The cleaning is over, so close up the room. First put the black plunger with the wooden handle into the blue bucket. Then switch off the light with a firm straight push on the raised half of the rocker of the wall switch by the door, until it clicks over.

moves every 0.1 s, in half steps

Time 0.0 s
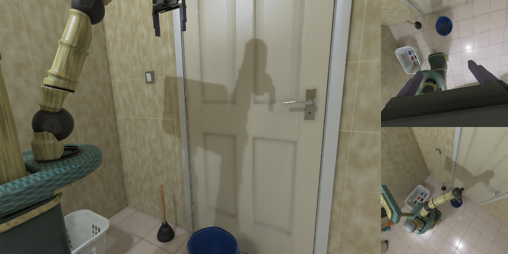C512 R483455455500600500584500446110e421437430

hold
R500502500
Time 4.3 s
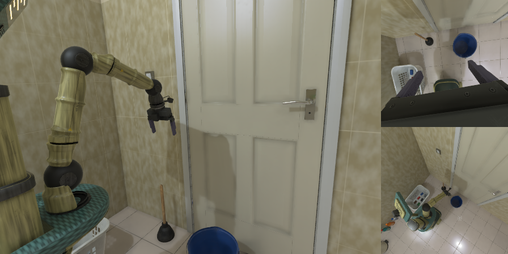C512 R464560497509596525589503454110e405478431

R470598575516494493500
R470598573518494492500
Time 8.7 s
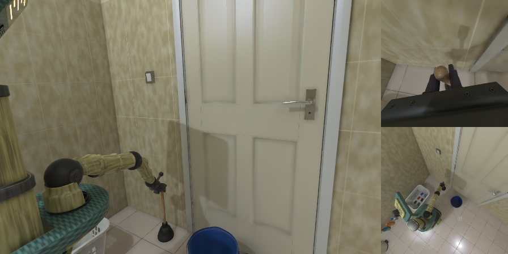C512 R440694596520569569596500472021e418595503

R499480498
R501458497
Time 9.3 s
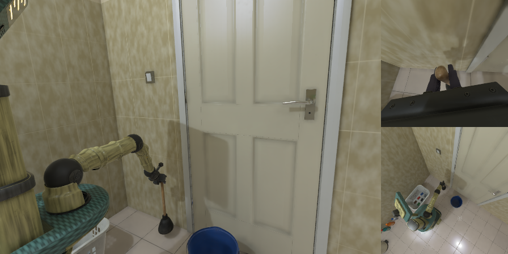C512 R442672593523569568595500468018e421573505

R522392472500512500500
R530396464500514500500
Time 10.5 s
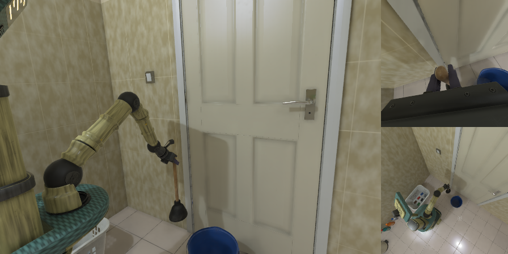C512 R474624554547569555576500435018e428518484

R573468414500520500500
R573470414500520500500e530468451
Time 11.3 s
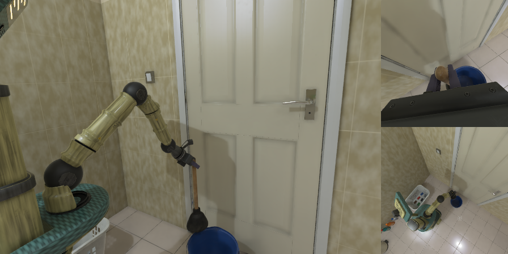C512 R503616519560569540557500418018e442508463

R568496414500514500500
R565496416500512500500
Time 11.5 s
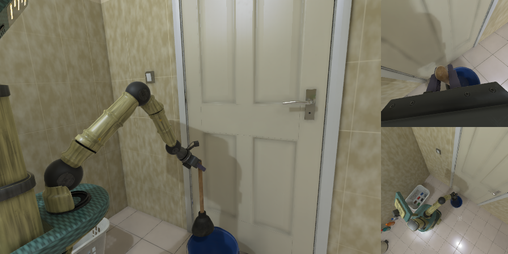C512 R513616507562569536551500414018e446508458

R556496426500510500500
R548498441500508500500
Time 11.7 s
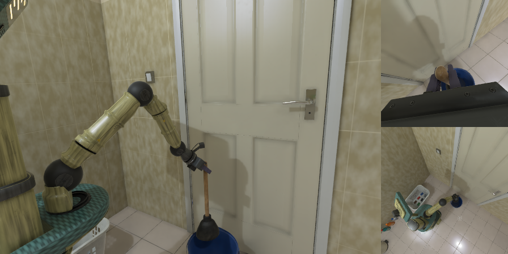C512 R519616499563570534548500412018e450508453

R534498458
R522496472499502498500
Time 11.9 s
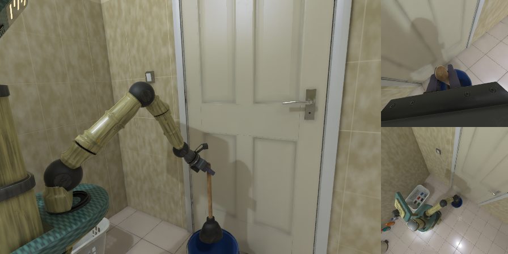C512 R523616495564570534547500412018e452509449

R509498487
R502498495500502500500
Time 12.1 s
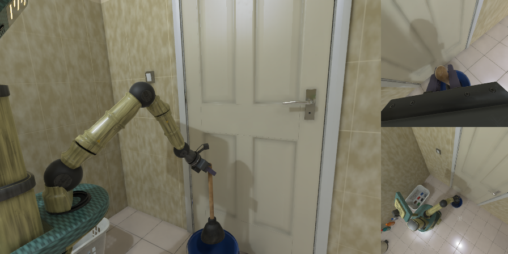C512 R523616494564569533547499412018e452509449

hold
R499496498
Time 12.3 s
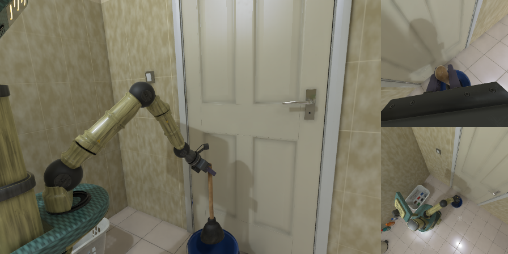C512 R523616494564570533546500411018e452509449

hold
R501498497
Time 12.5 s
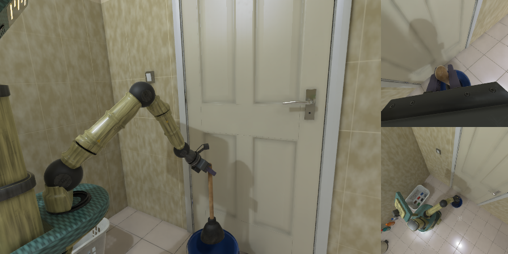C512 R524616494564569533546500411018e452509449

R501506497
R497522499
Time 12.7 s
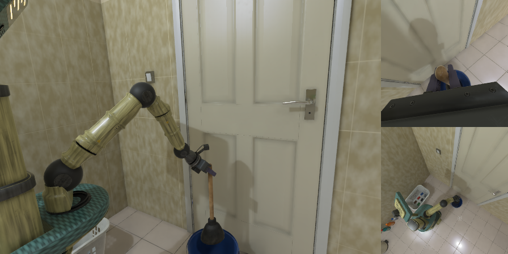C512 R523617494564569533546500411018e453509449

R497546499
R500570500
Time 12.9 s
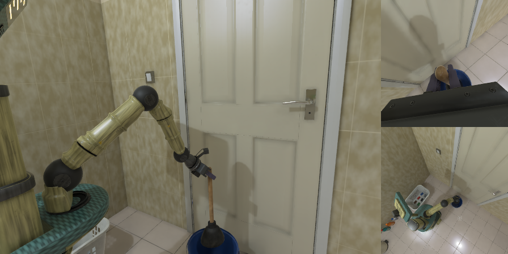C512 R523624494564569533546500411018e455513450

R502588499e548568504
R500598500e551580505
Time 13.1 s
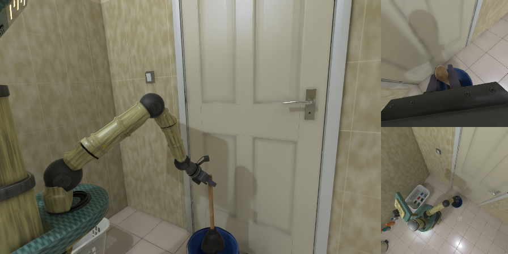C512 R523634494564569533546499411018e460520451

R501602497e546586510
R498602501e541588512
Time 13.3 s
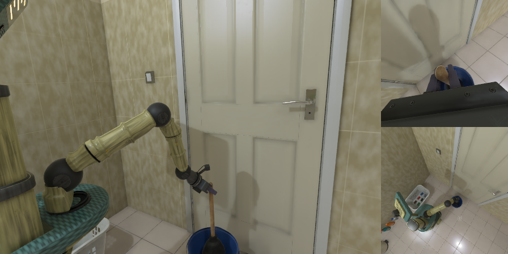C512 R524646494564569533546499411018e466530452

R498602501501500502500e535590510
R497602499e529592511
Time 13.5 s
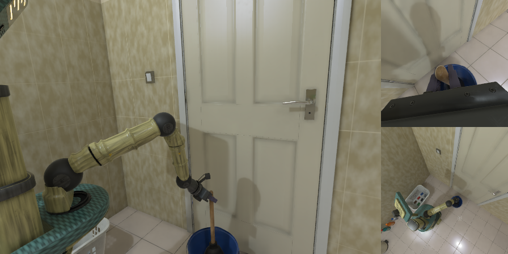C512 R524657494564569533546500411018e470540453

R497602499e523592512
R497602499
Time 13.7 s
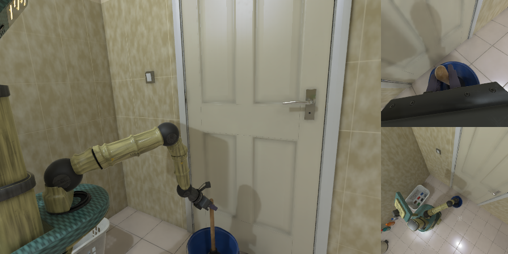C512 R524669494564569533546500411018e473550454

R497598499
R499588498
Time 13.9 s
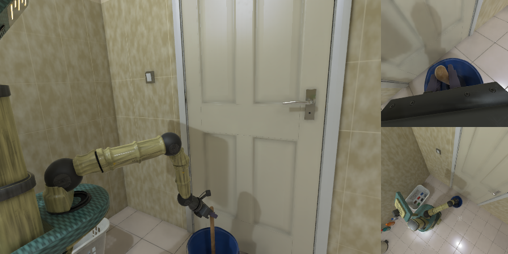C512 R524677494564569533546500411018e474561455

R498574496
R498560501
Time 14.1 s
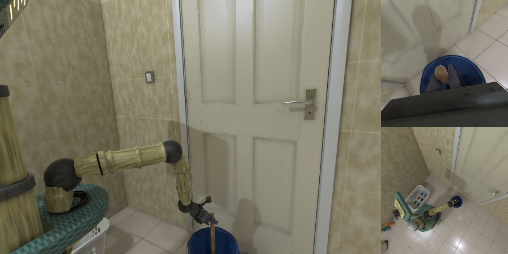C512 R524688493564569533546500411018e475570455

R497542503
R499528503
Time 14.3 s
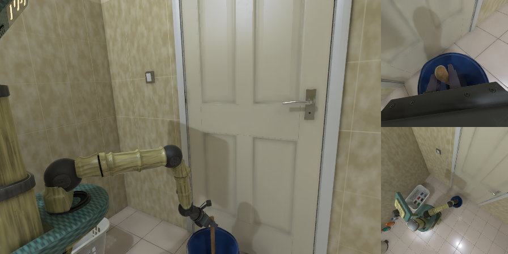C512 R524692494564569533546500411018e474575456

R498516501
hold
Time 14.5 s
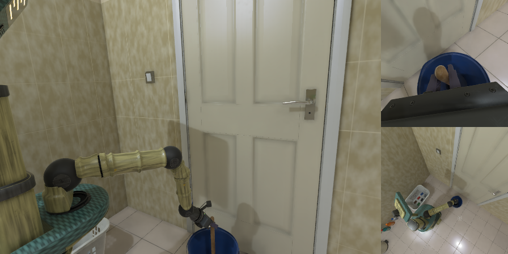C512 R524693494564569533546500411018e474577456

R497508497501500502540
R498508496501500502540
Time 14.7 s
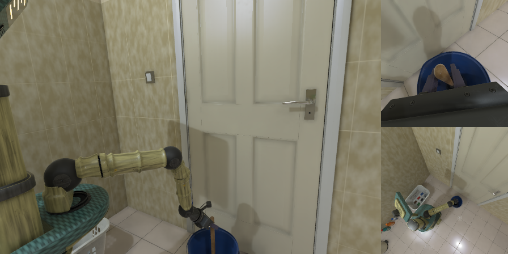C512 R523693494564570533546500411030e474577456

R501502497502500499540
R499498498502500499524
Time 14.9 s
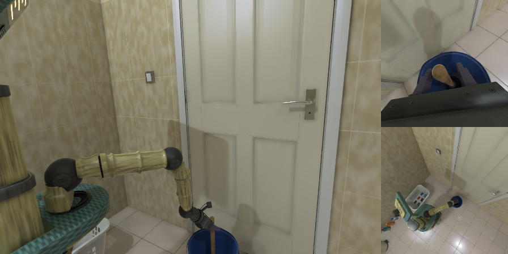C512 R524694494564569533546500411058e474578456

R497498499500500500500
R500498500
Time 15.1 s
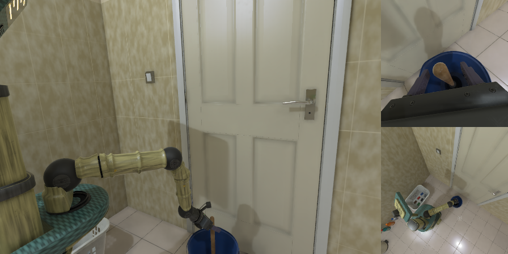C512 R523694494564569534546500411075e474578456

hold
R503500497
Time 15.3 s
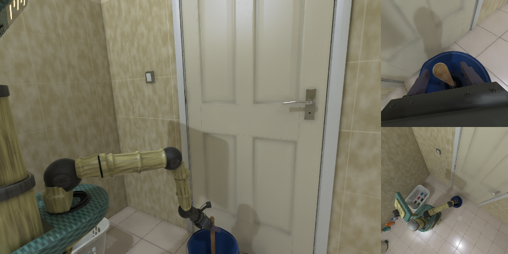C512 R523694494564569533546500411075e474577456

hold
hold
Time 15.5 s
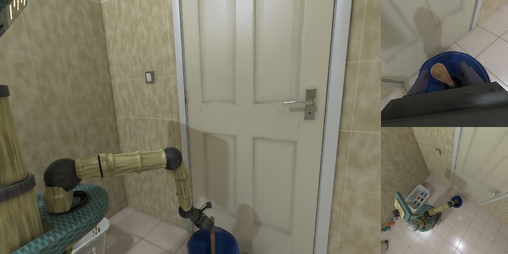C512 R524694494564569533546500411075e474578456

hold
hold
R498498501
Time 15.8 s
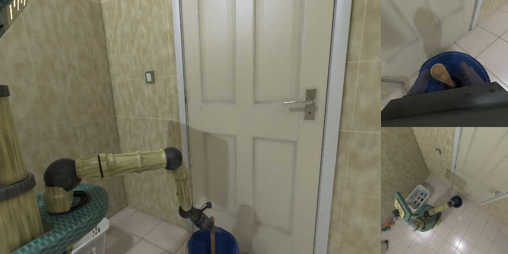C512 R524694494564569533546500411075e474578456

R496498502
R497498503
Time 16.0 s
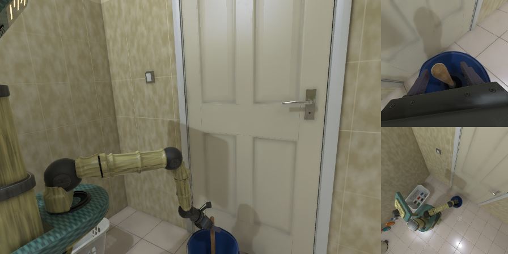C512 R523694494564569533546500411075e474577456

hold
hold
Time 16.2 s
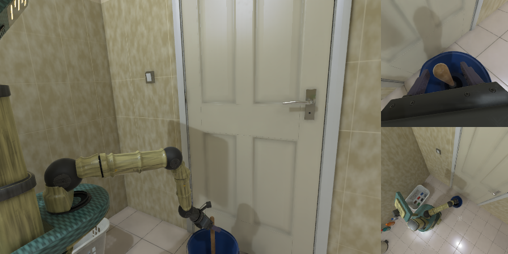C512 R523694494564569533546500411075e474577456

R501498497
R499498498
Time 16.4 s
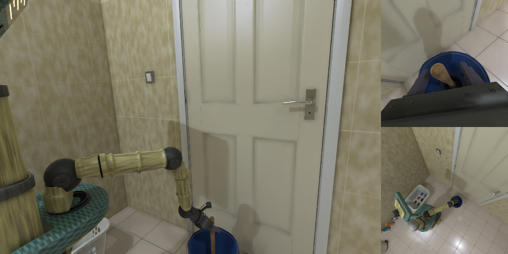C512 R524694493564569533546500411075e474577456

R500494500
R500484504e501486497
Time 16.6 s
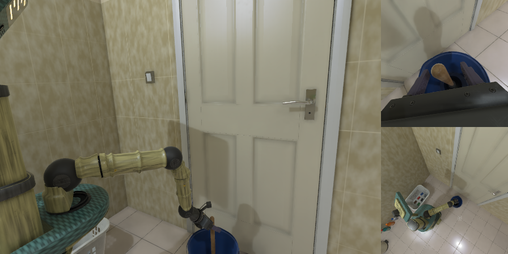C512 R523693494564569533546500411075e474577456

R499474503e501476497
R498466501e500468500
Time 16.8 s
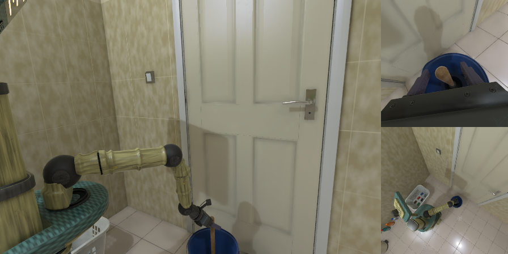C512 R523690494564569533546500411075e474574455

R499458498e500458500
R500448500e500448500
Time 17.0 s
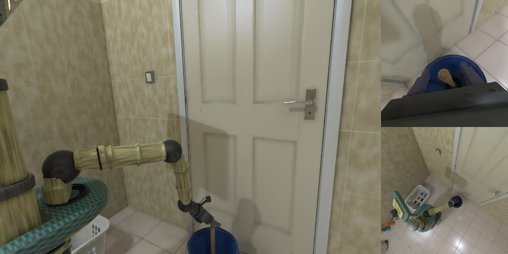C512 R523684494564569533546500411075e474569456

R500444500e500446500
R499452498e500452500
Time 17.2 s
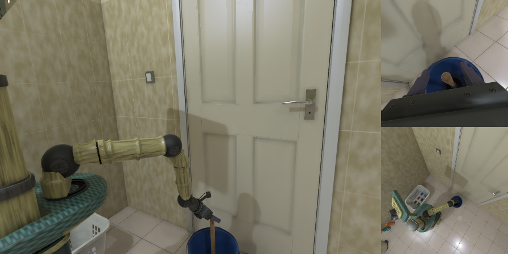C512 R523678495564569533546500411075e475563456

R498454496e500456500
R501456497e500456500
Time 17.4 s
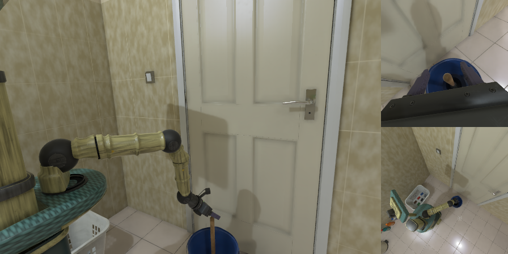C512 R523673494564569534546500411075e474558456

R504456498e501456497
R502456499e501458497
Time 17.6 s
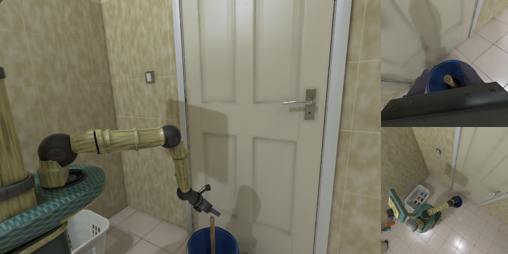C512 R523669494564569533546500411075e474554456

R502456499e500456500
R499462498e500464500
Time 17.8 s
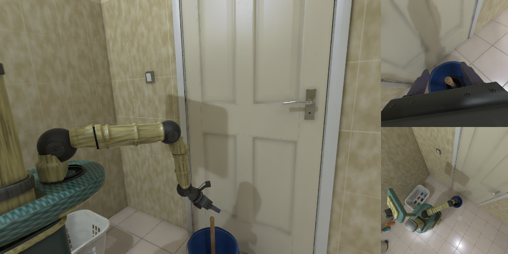C512 R524664494564569533546500411075e475549456

R500460500e500460500
R500462500e500462500
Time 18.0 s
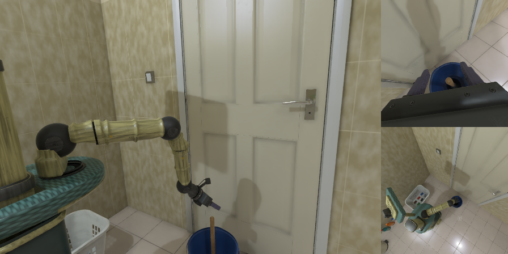C512 R524660494564569533546500411075e475545455

R498466501e500466500
R498470501e498470501
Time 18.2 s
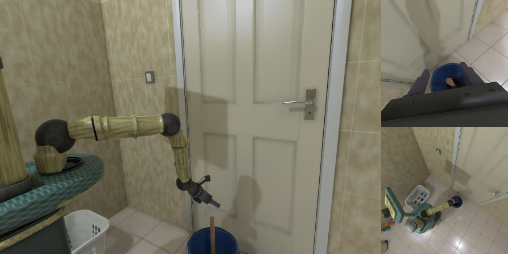C512 R523656494564569533546500411075e475541456

R501462502e498462501
R500456500e500458500
